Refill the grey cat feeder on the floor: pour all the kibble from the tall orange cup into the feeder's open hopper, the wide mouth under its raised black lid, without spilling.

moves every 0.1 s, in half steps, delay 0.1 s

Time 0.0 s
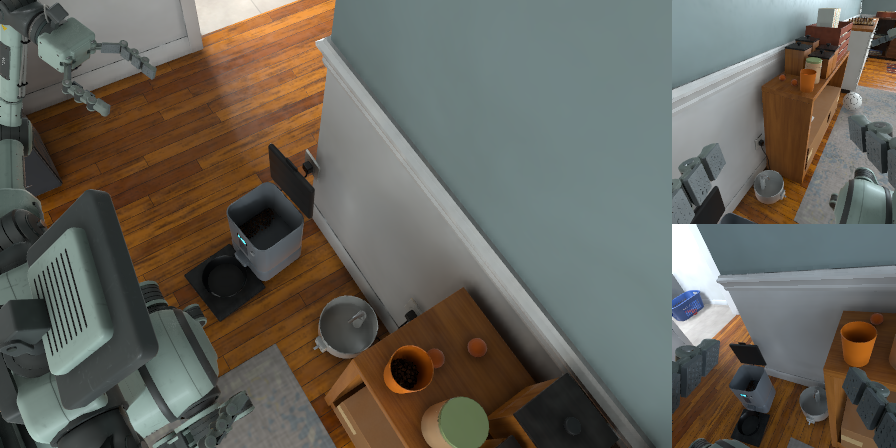C564 R496688262540537584574541447116e490744185 L424687401584528453458478412116e341747412

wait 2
Le518508504
Le530514508
Le530512508
L507504495
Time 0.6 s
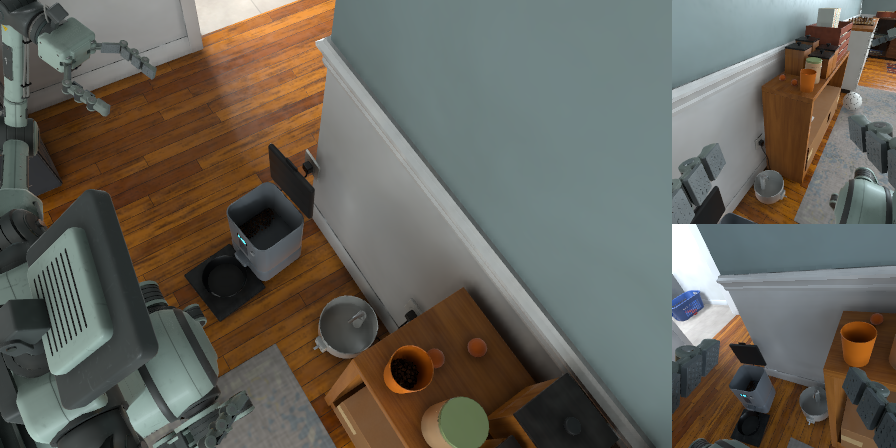C564 R496688262540537584574541447116e490744185 L424687401584528453458478412116e346749414

L517510488502500501500
L527520480
L537526473503498504500
L550532464505496504500
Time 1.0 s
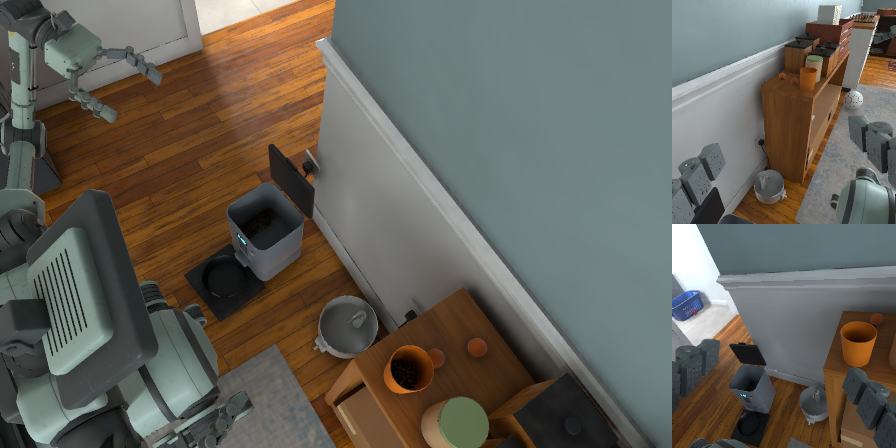C564 R496688262540537584574541447116e490744185 L429690397584529453458478412116e347751413

L561536456505498503500
L570540451505498503500
L573542449505498504500
L572538446505498504500
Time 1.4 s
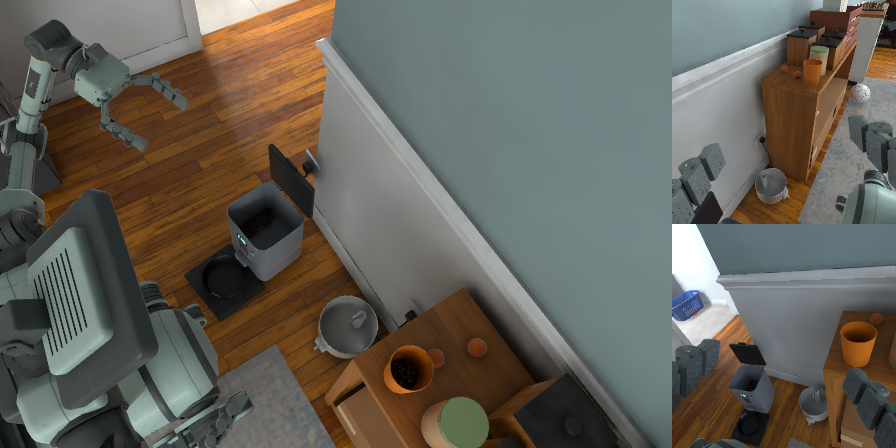C564 R496688262540537584574541446116e490744185 L443699387583534456461481410116e346749414

L573536444507496503500e498456517
L573534444507496503500e506444520
L572532446505498503500e531458524
L572530443504498502500e568486526
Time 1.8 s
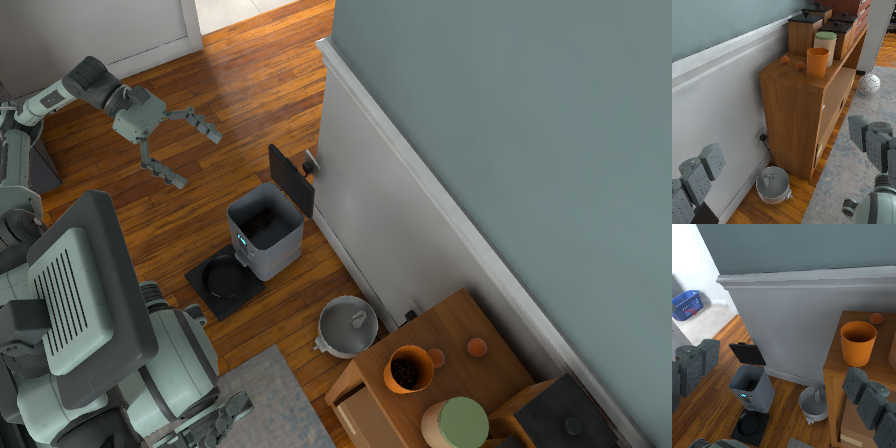C564 R496688262540537584574541446116e490744184 L460707375583539460463484408116e349738418

L573530440504498502500e600508523
L574528438505496503500e618514517
L573528435505496503500
L571526434505498504500
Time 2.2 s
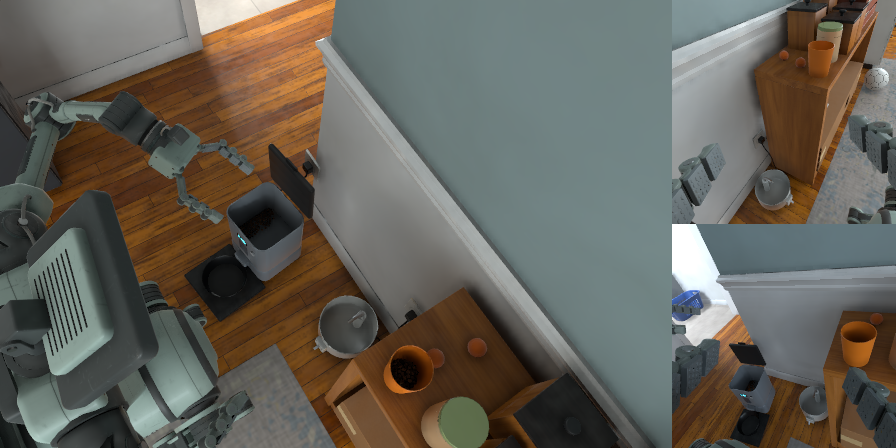C564 R496688262540537584574541446116e490743184 L476714362583543463465486407116e374741422

L571526434505498504500
L570526432505496503500
L569524431505496503500
L569522429505498504500
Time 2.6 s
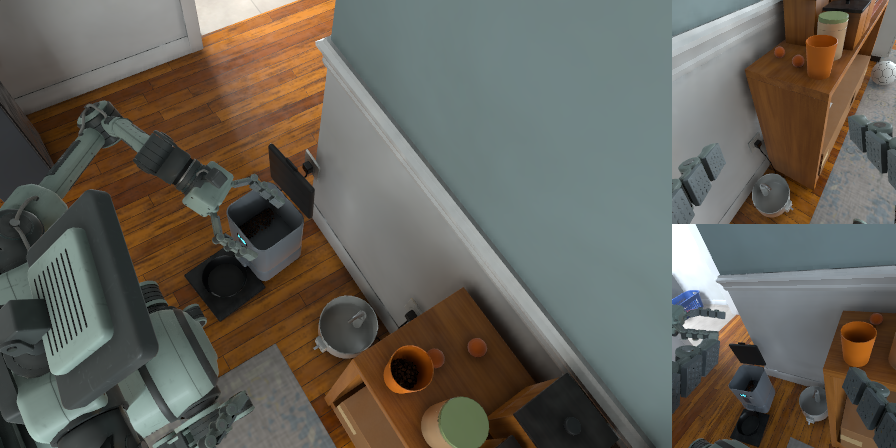C564 R496688262540537584574541446116e490744184 L492720346582546466467489406116e401742418

L569522429506498505500
L568520428507496503500
L566518427505496503500
L567518426505496504500
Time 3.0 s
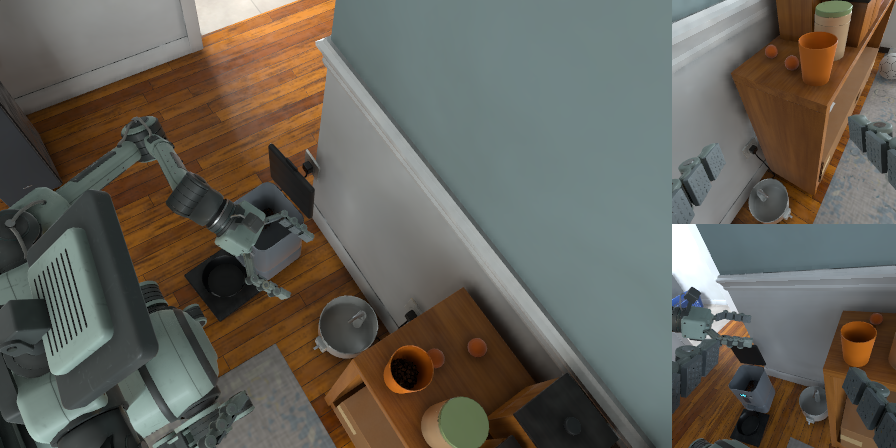C564 R496688262540537584574541446116e490744184 L507724330581551470469492405116e424741408

L567516426506496505500
L567514426506498505500
L567510426506498505500
L564508426507496503500
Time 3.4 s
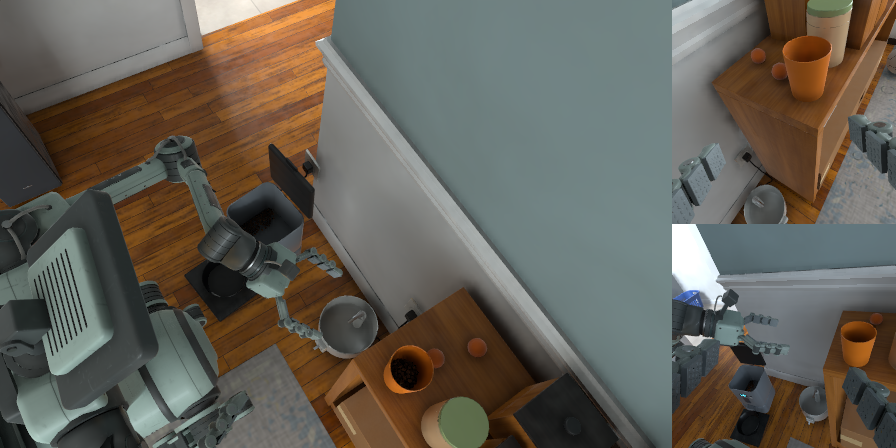C564 R496688262540537584574541446116e490744184 L522728314579556474472495404116e442736393

L560506431505496503500
L553504441505498504500
L543502452505498504500
L533500465504498502500
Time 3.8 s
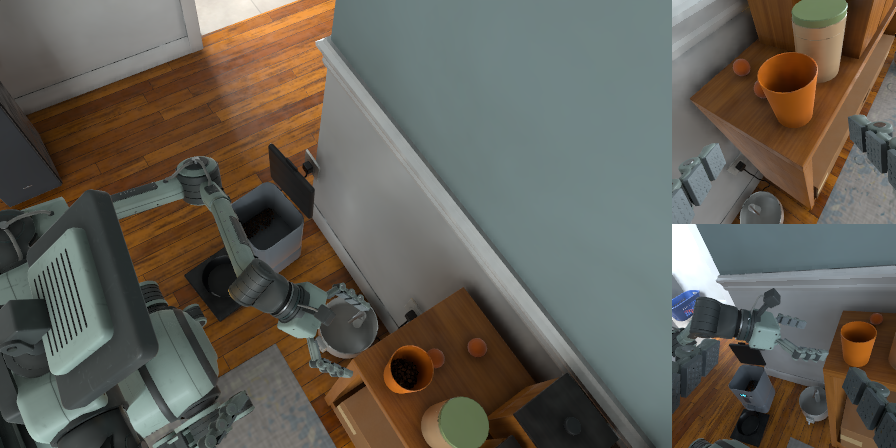C564 R496688262540537584574541446116e490744184 L533729301578559478474498404116e451732381

L523500475
L513500486
hold
L500498500
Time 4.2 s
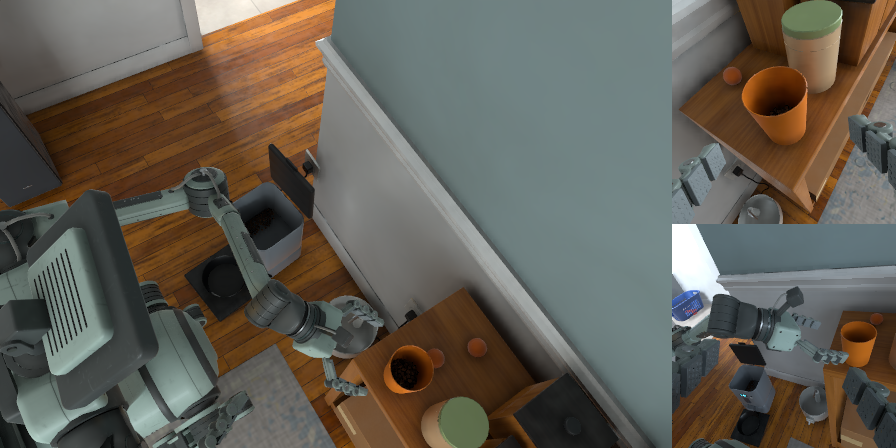C564 R496688262540537584574541447116e490744184 L538730295577560480474500403116e455729375

hold
hold
L507506499
L517514497
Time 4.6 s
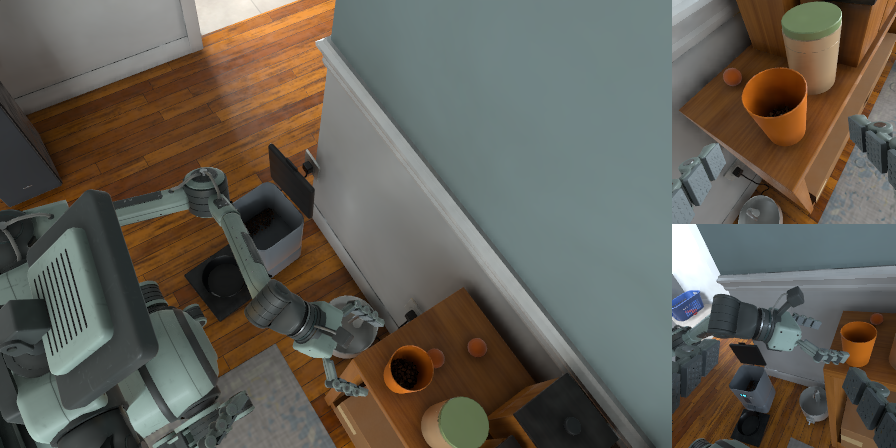C564 R496688262540537584574541447116e490744184 L538729295577560479474500403116e455730375

L528522493
L537530491
L548540492
L554546488
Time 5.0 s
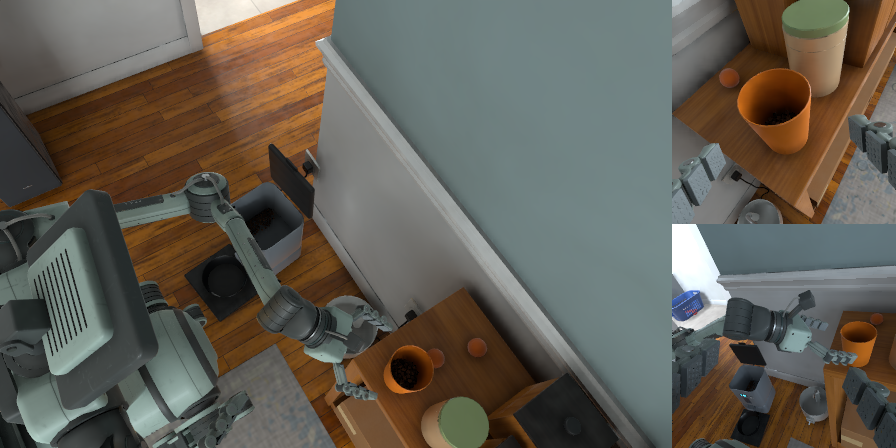C564 R496688262540537584574541447116e490744184 L546735293577560479474500403116e456732371

L553542487
L545536489
L536528490
L526520492
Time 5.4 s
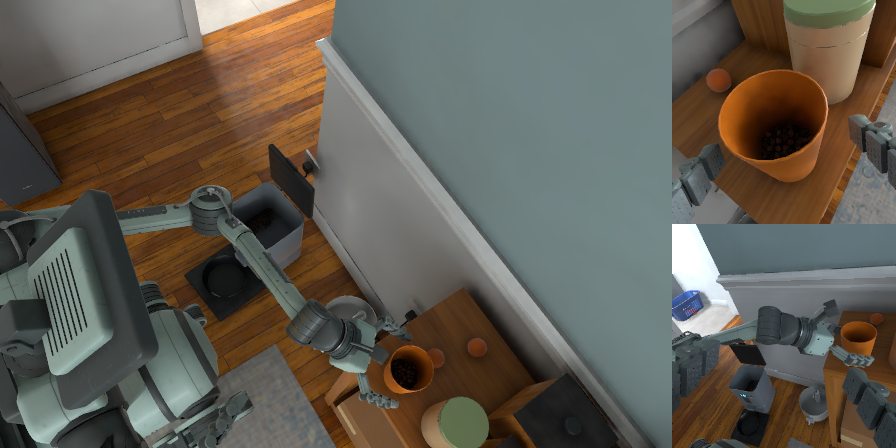C564 R496688262540537584574541446116e490744184 L556743291577560479474500403116e458734366

L514510498
hold
hold
L500500500500500500460
L500500500500500500460
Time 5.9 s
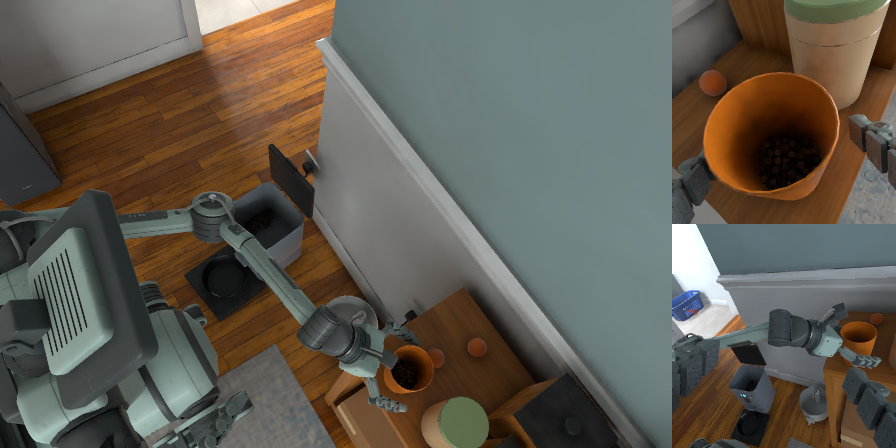C564 R496688262540537584574541447116e490744184 L559746290577560479474500403116e458734363

L500500500500500500460
hold
L500500500500500500460
hold
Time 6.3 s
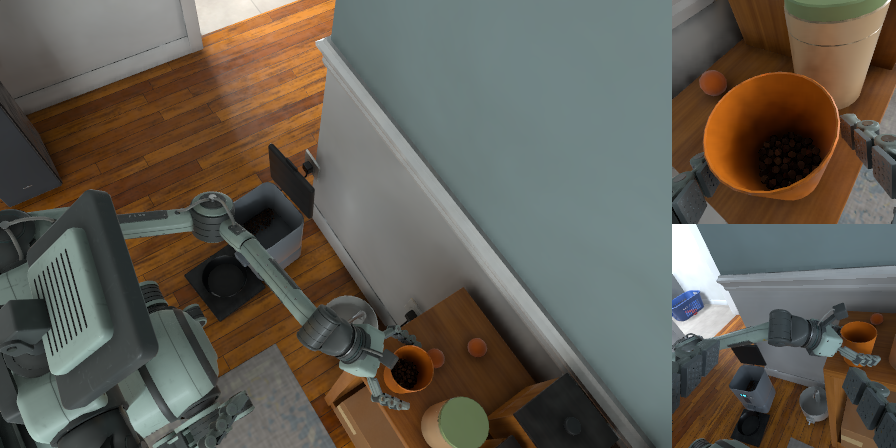C564 R496688262540537584574541447116e490744184 L559746290577560479474500403092e458734363

hold
hold
hold
hold
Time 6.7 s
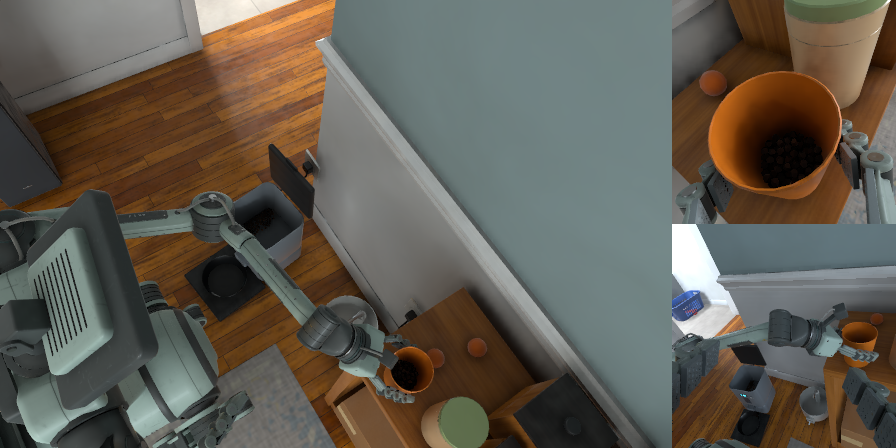C564 R496688262540537584574541447116e490744184 L559746290577560479474500403073e458734363

hold
L496490503
L491478509
L479470521
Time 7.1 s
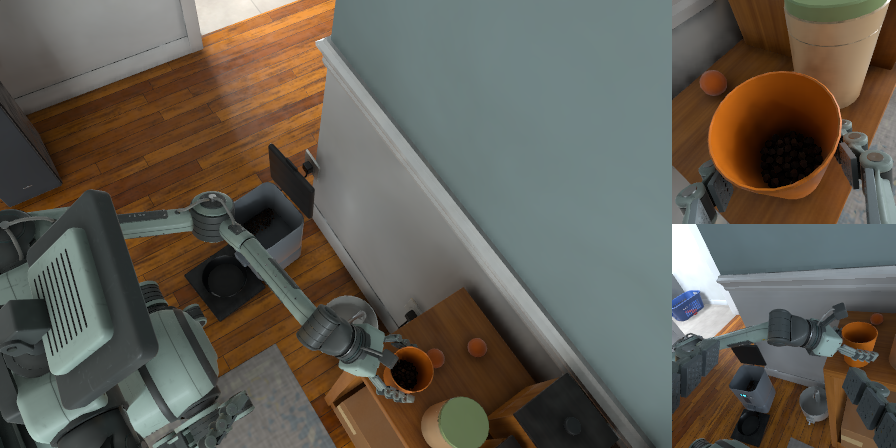C564 R497688262540537584574542447116e490744184 L559744290577560479474500403073e458733364

L466470535
L452474550500498500500
L439482562
L433490570501496503500
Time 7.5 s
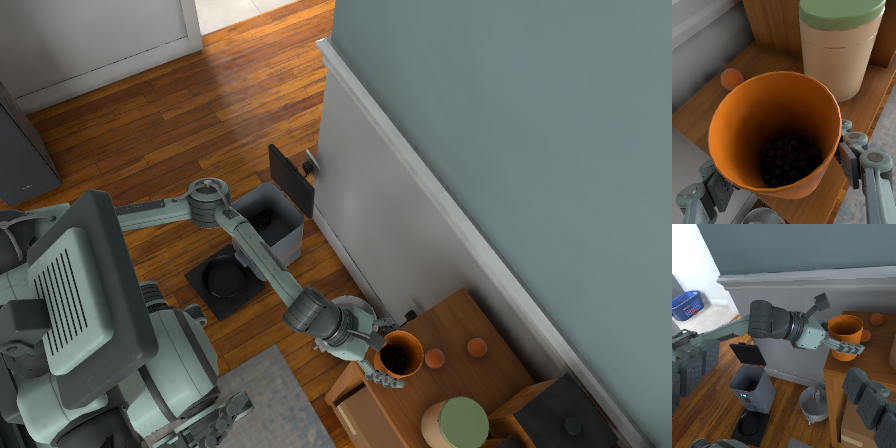C564 R496688262540537584574542447116e490744185 L550738299578560480475500403073e453734376

L433496574501494503500
L432504576500492500500
L434512577500492500500
L436520578501492503500
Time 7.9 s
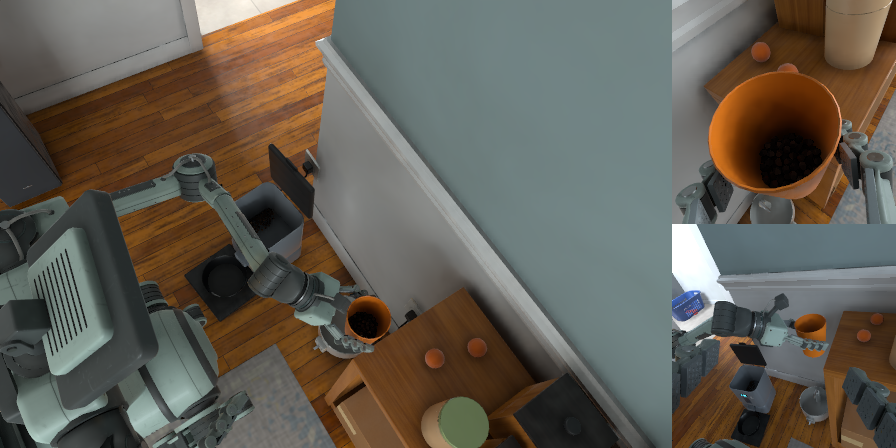C564 R496688262540537584574542447116e490744185 L534738316579559484480500402073e442737392

L440526580501490503500
L443534581499490502500
L447540579499490502500
L451548579500488500500
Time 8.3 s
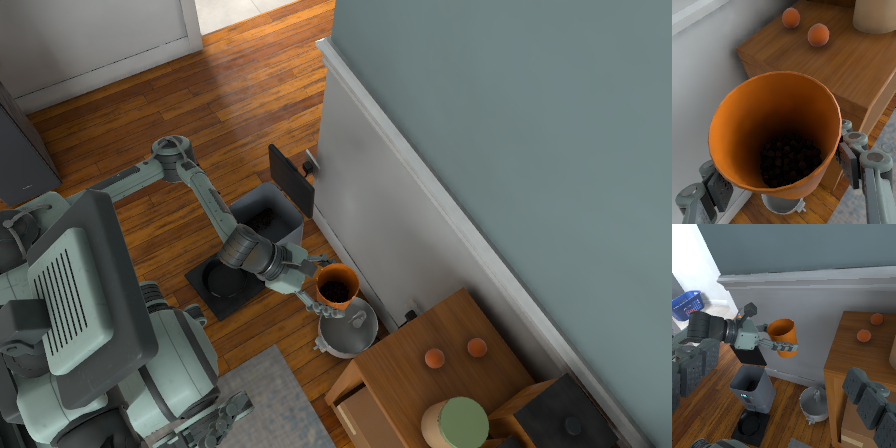C564 R496688262540537584574542447116e490744185 L523743331579560488486500401073e430742402

L456552579502488501500
L459558576501488503500
L465562574499488502500
L467566573500490500500e412520527
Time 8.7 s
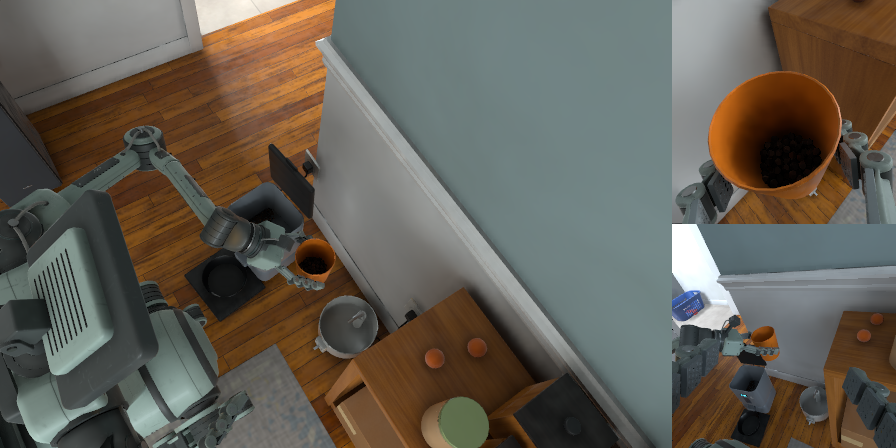C564 R496688262540537584574542447116e490744185 L511756350580560496495500400073e407750413

L467566573502490501500e414514523
L468568571501488503500e422512516
L471570570503488504500
L471570570505490507500
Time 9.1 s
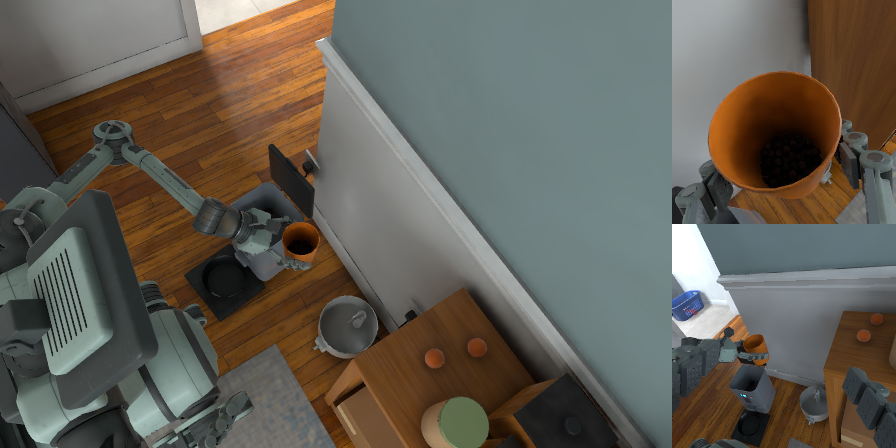C564 R496688262540537584574542447116e490744185 L504771367579561503504500400073e389753417

L471570570508492511500
L471568570510494511500
L468568571512494512500
L465568572511494514500
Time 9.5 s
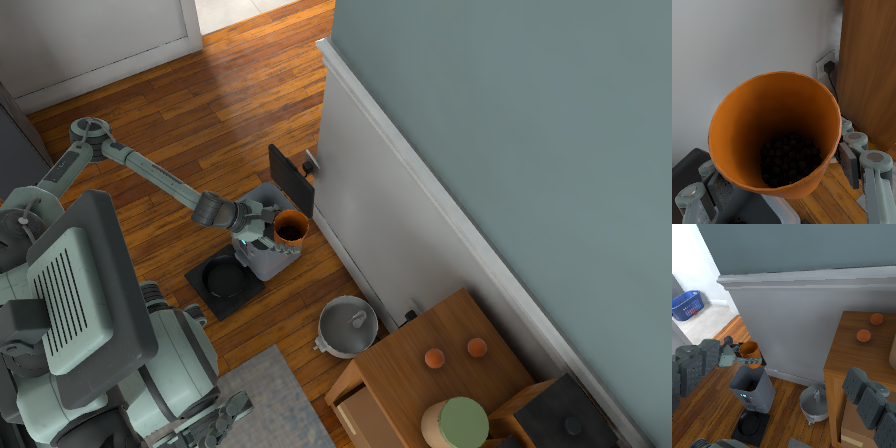C564 R496688262540537584574542447116e490744185 L498787382574566512509507401073e378753418

L464566571513494515500e466486506
L462564570513496515500
L464562571513498515500
L461564572512498517500
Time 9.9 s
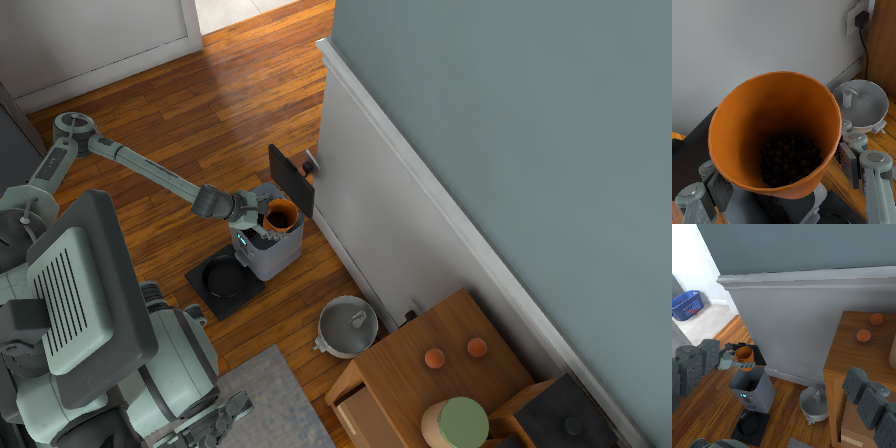C564 R496688262540537584574541447116e490744185 L489802399566572521511518402073e370751419

L459560571512498517500
L456560572514500518500
L456558574514502518500
L454554573514502518500e485488504
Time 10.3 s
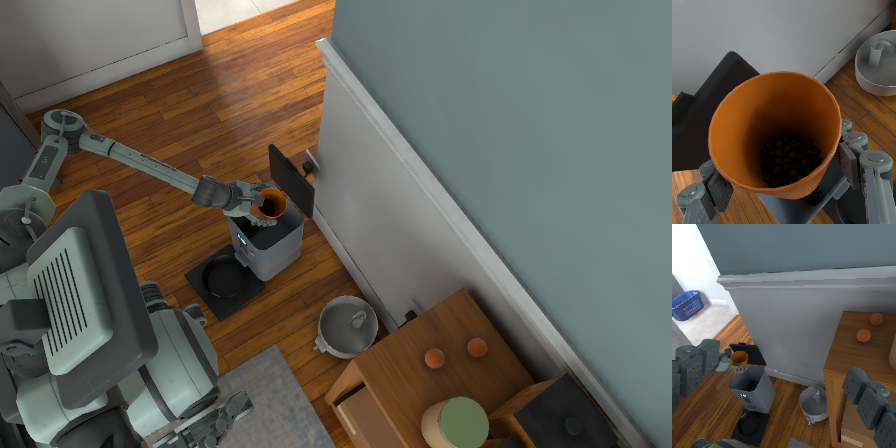C564 R496688262540537584574541447116e490744185 L480816415556578528508529405073e365749419

L452554572514502518500e489488504
L456550570514502518500
L458546564514502518500
L462540555513500515500
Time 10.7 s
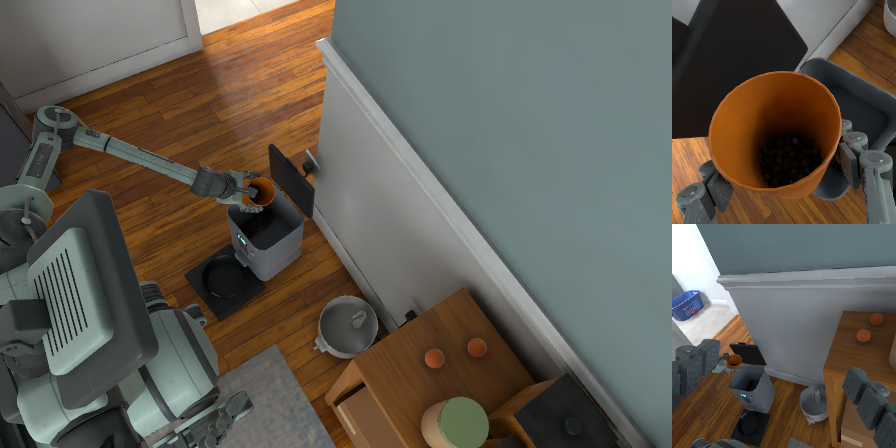C564 R496688262540537584574541447116e490744184 L470828431546582535501539408073e363748419

L469530545510500511500
L477522533507502508500
L485514522505500504500
L493506510501500503500
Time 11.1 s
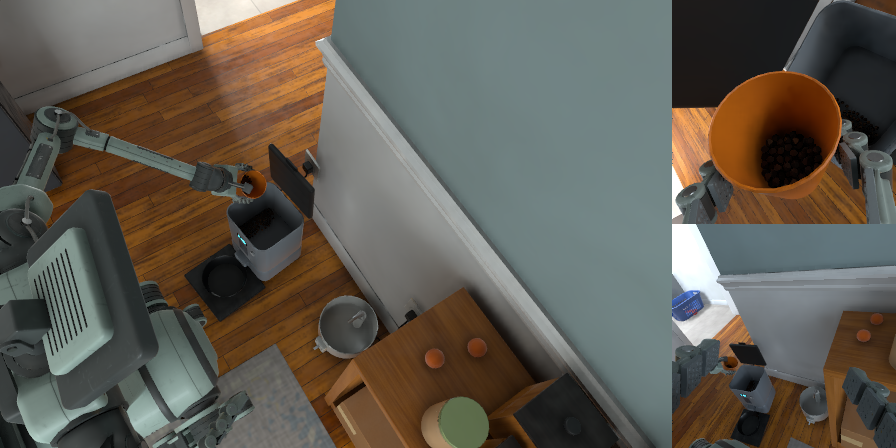C564 R496688262540537584574541447116e490744184 L464834440540582540497545411073e362748419

hold
hold
hold
hold
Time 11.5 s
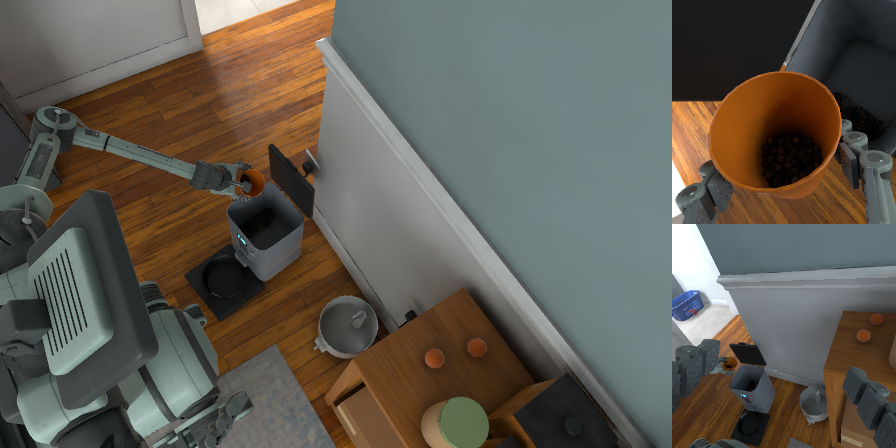C564 R496688262540537584574541447116e490744184 L463835441539583540497545411073e362748419

hold
L500500500503500504500
L500500500507502508500
L500500500512502512500
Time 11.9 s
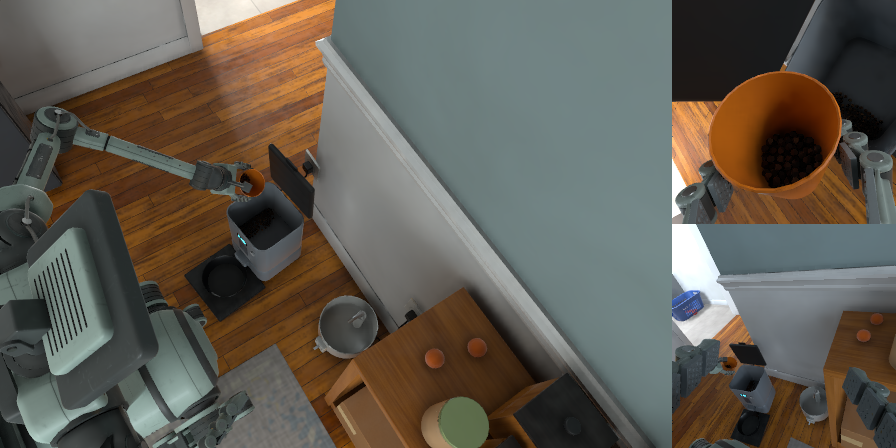C564 R496688262540537584574541447116e490744184 L463835441538583541496546411073e363748419

L502500501515502516500
L504500502517504519500
L501502503519504525500
L502504501523504526500
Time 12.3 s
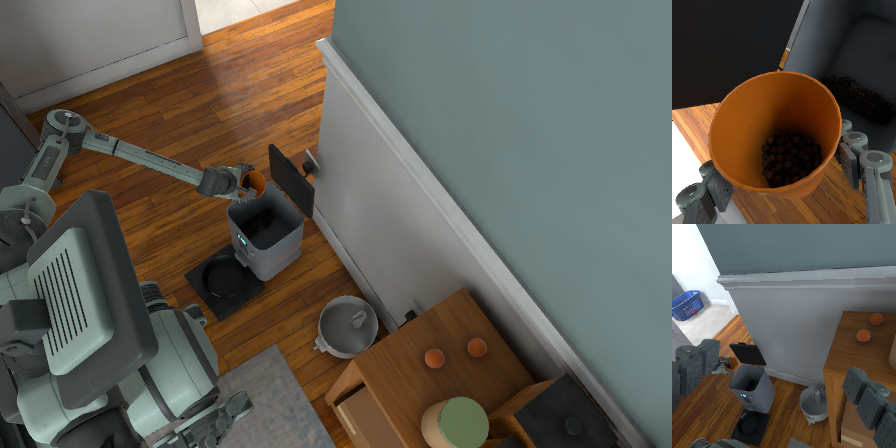C564 R496688262540537584574541447116e490744184 L464835441528582551486556418073e370751418

L506504501525504527500e555514495
L505506498526504528500
L505506498525504527500
L505510498525504527500
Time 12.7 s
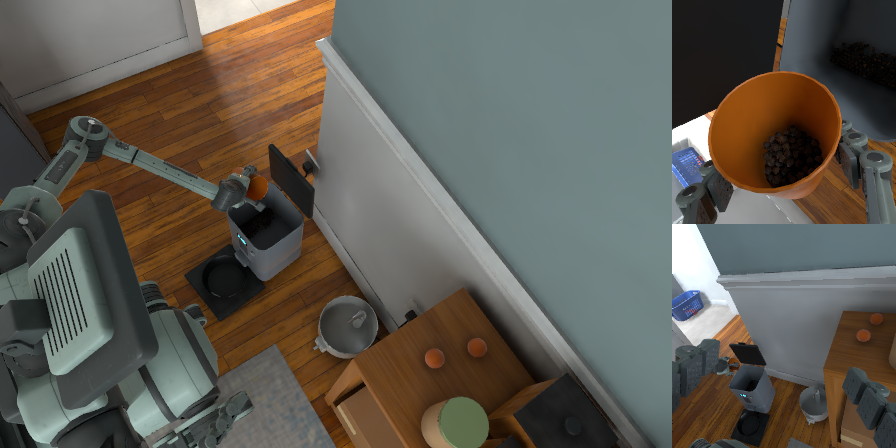C564 R496688262540537584574541447116e490744184 L465836441513575565471566430073e383755417

L508508497525504526500e562510486
L509508495523504522500e565498489
L508508497521504521500e562496487
L506506496519502520500e556502485
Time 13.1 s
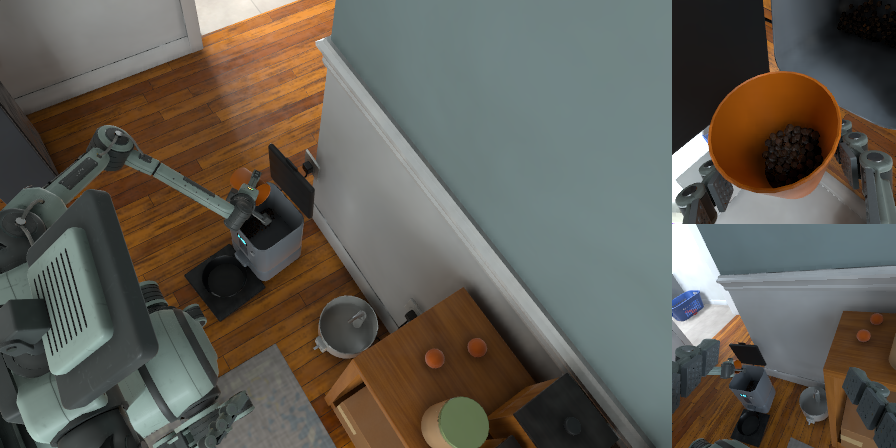C564 R496688262540537584574541447116e490744185 L466838441502563578456570444073e397756413

L507502495518502518500e550502484
L507498495516502517500e547496485
L507492495516502517500e547492485
L507490495516502517500e545490484
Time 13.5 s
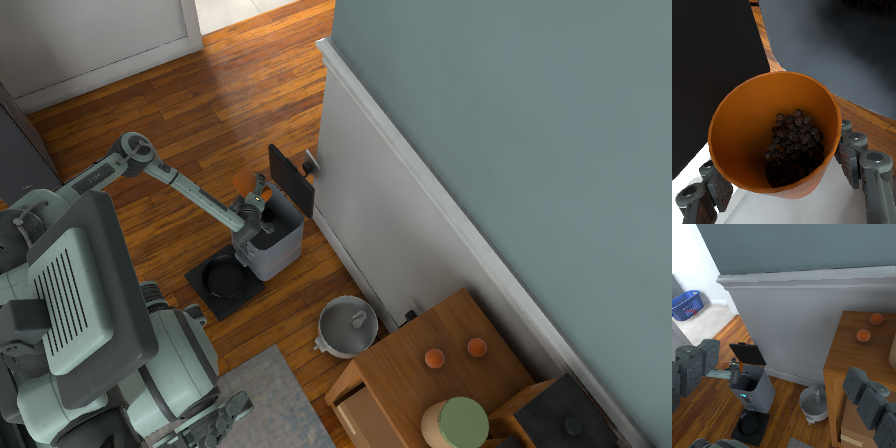C564 R496688262540537584574541447116e490744184 L468839440496552585446571454073e405757411

L508492493516502517500e547490480
L508492493515502514500e548492479
L508492493515504514500e546492478
L508492493516502517500e546496473
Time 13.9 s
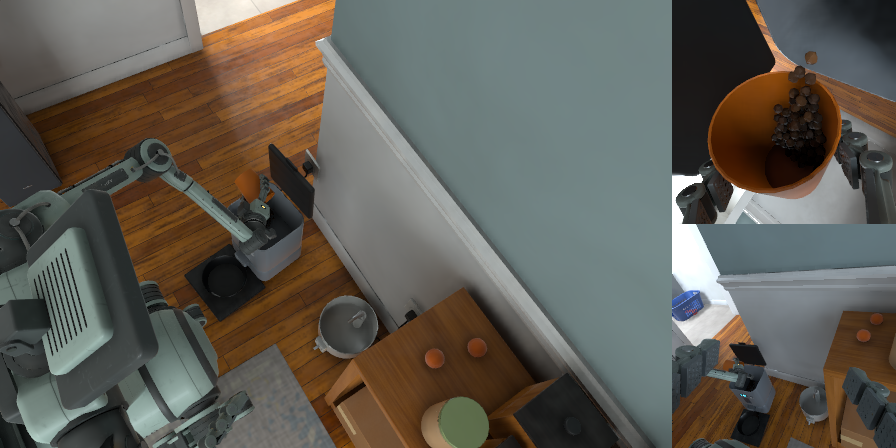C564 R496688262540537584574541447116e490744185 L469836438492539592436568466073e418754405

L511492492517502515500e543502470
L509494491517502515500e534504470
L509494491515502514500
L509496491515502514500
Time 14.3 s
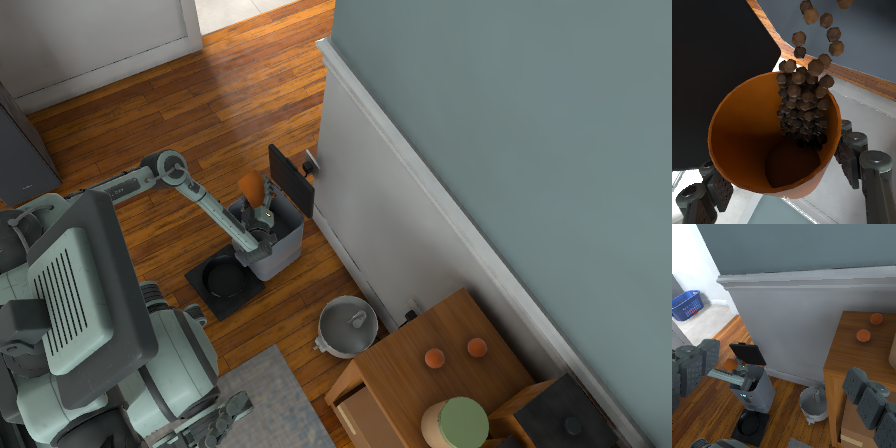C564 R496688262540537584574541447116e490744184 L471835437490527596428565475073e425755400

L509496491515504514500
L505496494513504511500
L504498495508502506500
L502500496503500504500
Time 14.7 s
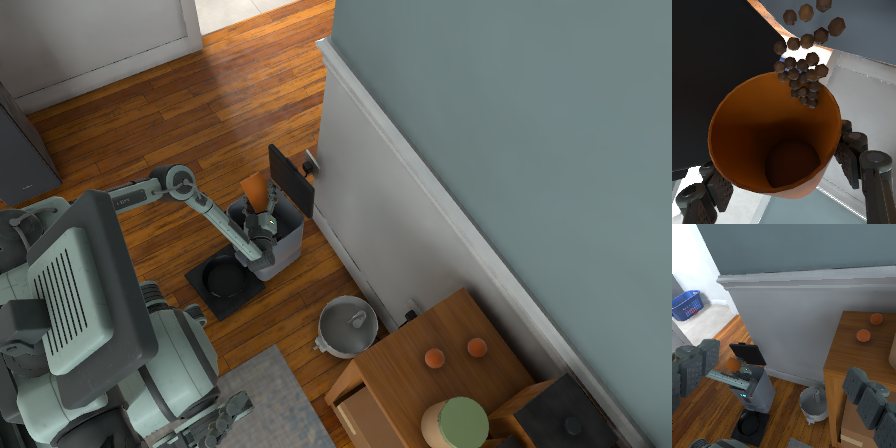C564 R496688262540537584574541447116e490744185 L473834435491514599421559484073e430759393

hold
hold
hold
hold
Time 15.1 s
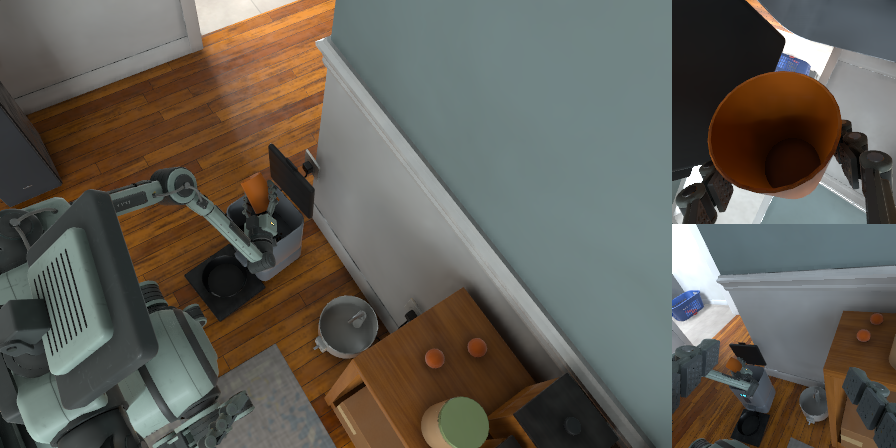C564 R496688262540537584574541447116e490744185 L473834435490513599420559484073e430759393

hold
hold
hold
L506494492496500498500
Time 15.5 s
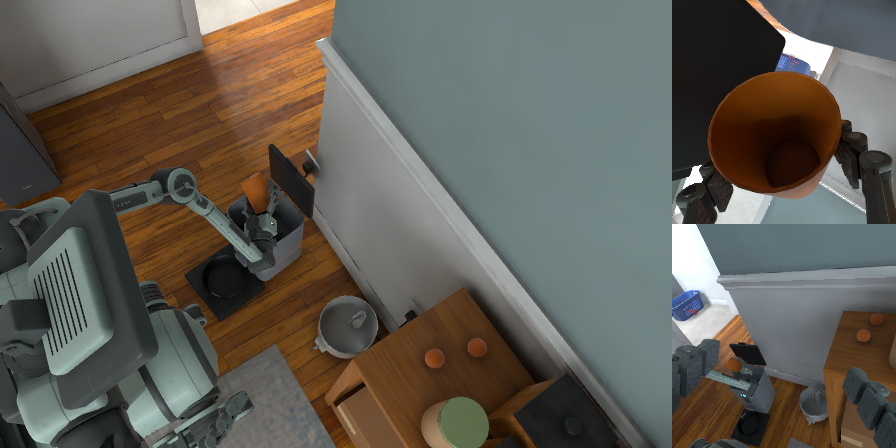C564 R496688262540537584574541447116e490744185 L473834435490513599421559484073e430759393

L514486480494500495500
L523474467489500490500
L530466457484500488500e518452513
L535458446478500485500e519440516
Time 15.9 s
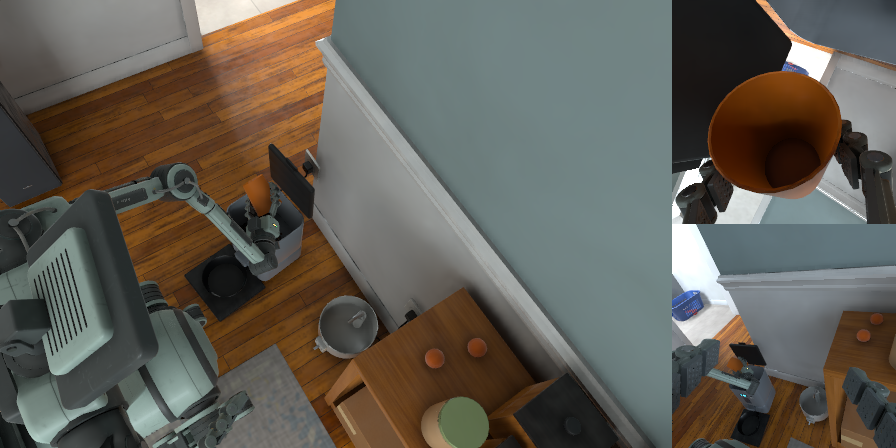C564 R496688262540537584574541447116e490744185 L477830429492521597424562480073e432752396

L541450433475502483500e515444516
L544442428474502481500e519436511
L544440426472500480500e518436509
L543438425470500479500e511442510
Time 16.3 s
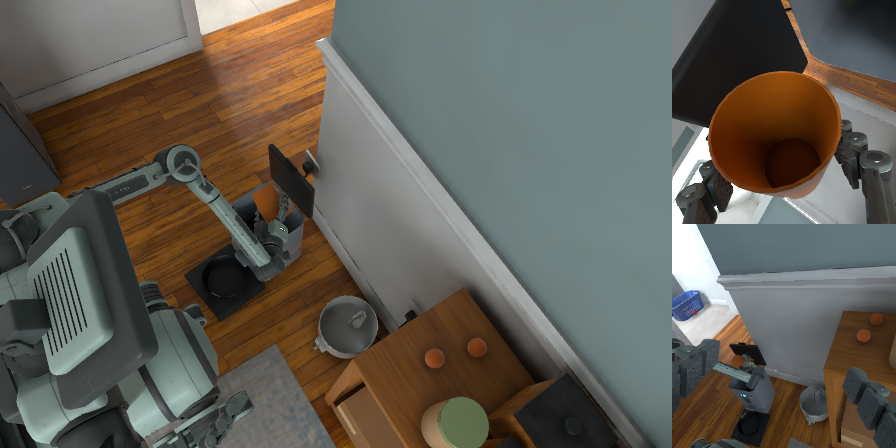C564 R496688262540537584574541447116e490744185 L485820416497538593431566471073e435742398

L540436426470502479500e513436506
L539434428472502480500e508440506
L537434427472500480500e501454507
L535432428470500479500
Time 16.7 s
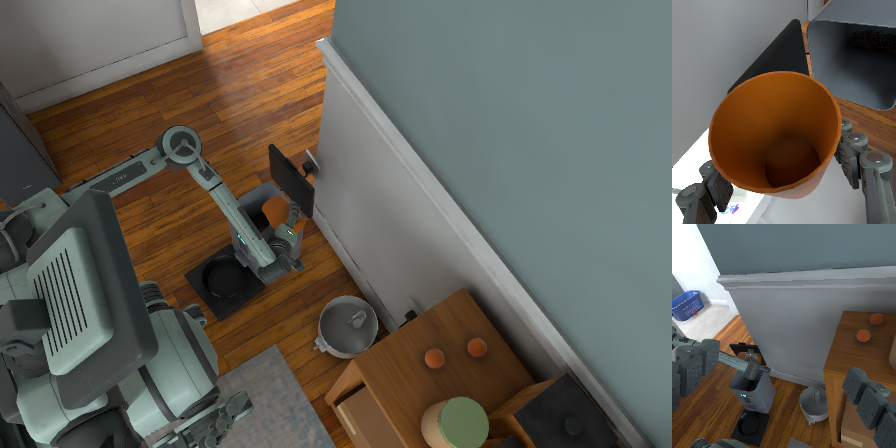C564 R496688262540537584574542447116e490744185 L495804397507560580443568454073e437726401

L533430427470502479500
L531430426470502479500
L530430428470502479500
L527428429470502479500
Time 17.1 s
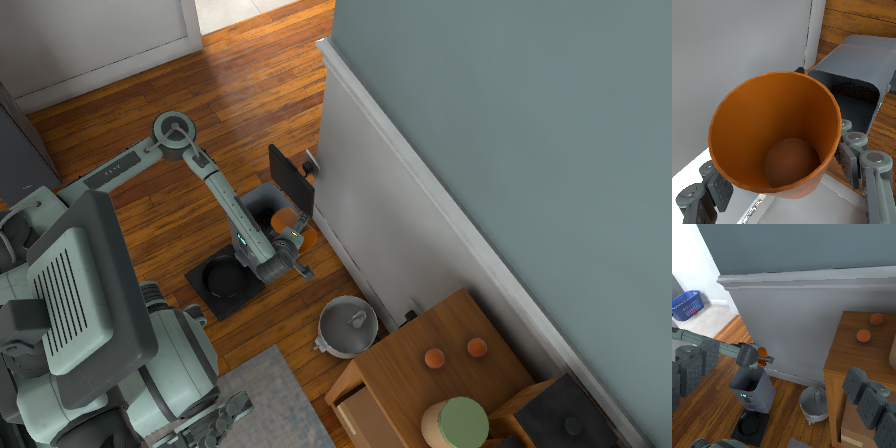C564 R496688262540537584574542447116e490744185 L502788381519575564453564439073e435719403

L527428429470502479500
L526430428470502479500
L526432428470502479500
L528430427470502479500
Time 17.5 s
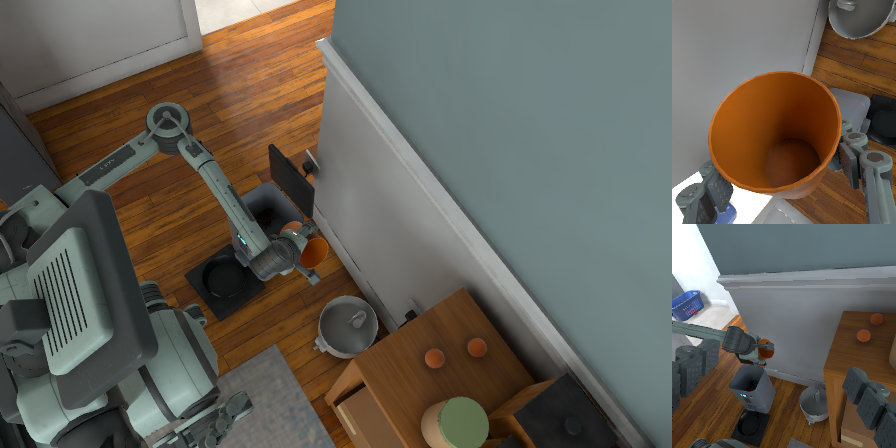C564 R496688262540537584574542447116e490744185 L507774367531583547461556427073e435716403

L528432427470502479500
L528436427470502479500
L530438428470502479500
L535442426468502478500
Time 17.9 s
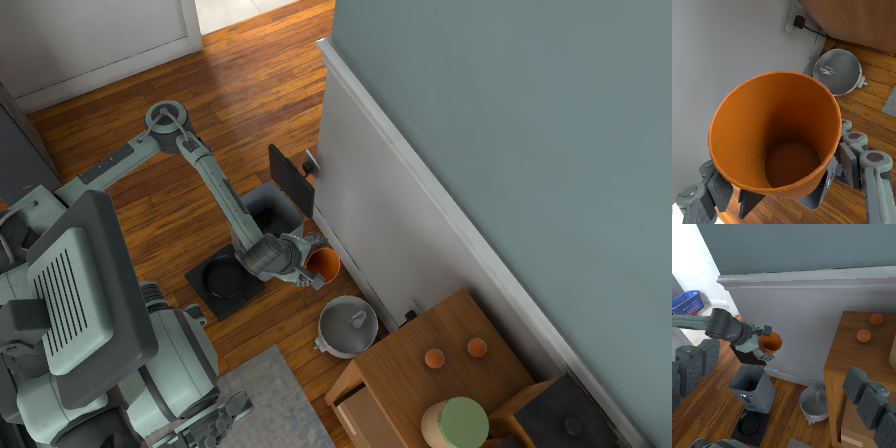C564 R496688262540537584574541447116e490744185 L514756348546585525469542415073e437714401

L538446425469502476500
L540452426471502477500
L544456426471502477500
L550462424468502478500
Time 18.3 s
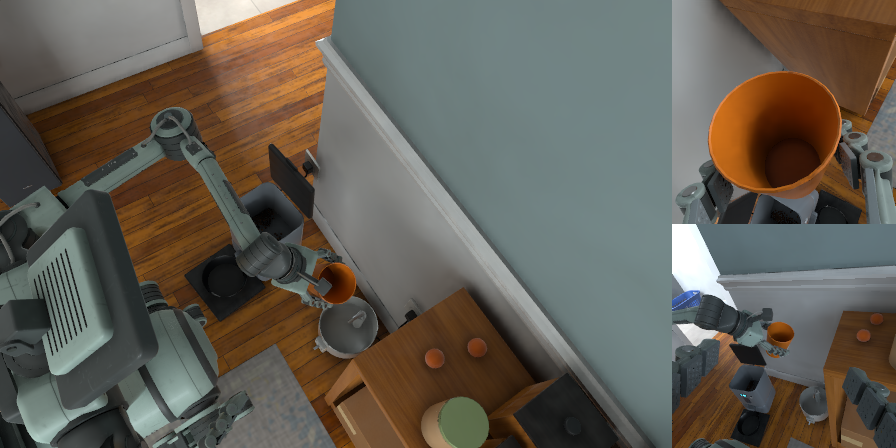C564 R496688262540537584574541447116e490744185 L523745331561579505474526407073e441716397

L554468424468502478500
L560474422473502478500
L565482420475502479500
L568492422479502483500
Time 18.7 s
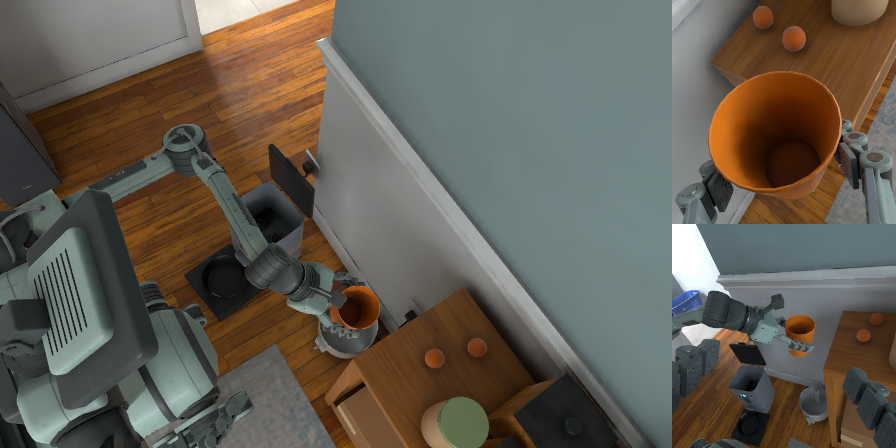C564 R496688262540537584574541447116e490744184 L534738316571570489475510404073e446719391

L569498425484502488500
L566508432491500491500
L559516442495500496500
L546522455
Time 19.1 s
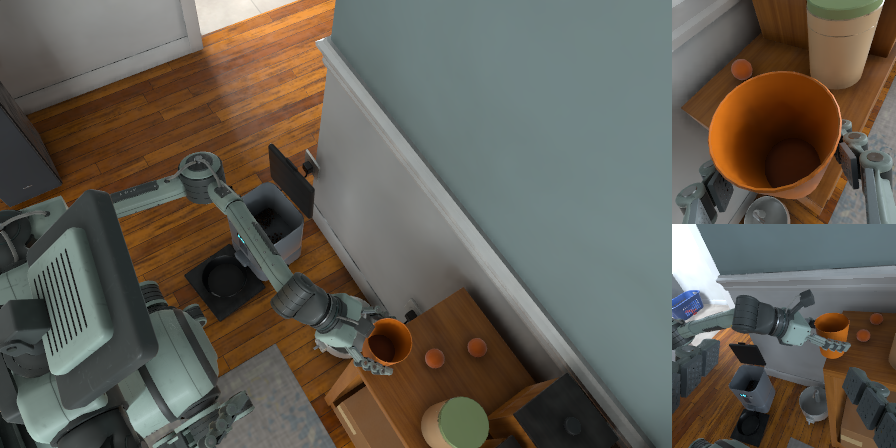C564 R496688262540537584574541446116e490744184 L551738298577561480475500403073e456724374

L535524468
L526524479
L518524486
L511522492
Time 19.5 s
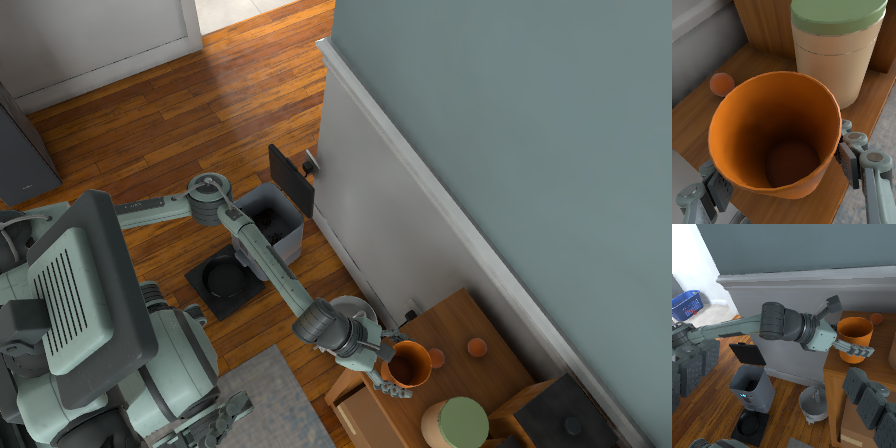C564 R496688262540537584574541446116e490744184 L558743291577560479475499403073e458726367

L507518495
L502510496
L500504500
hold
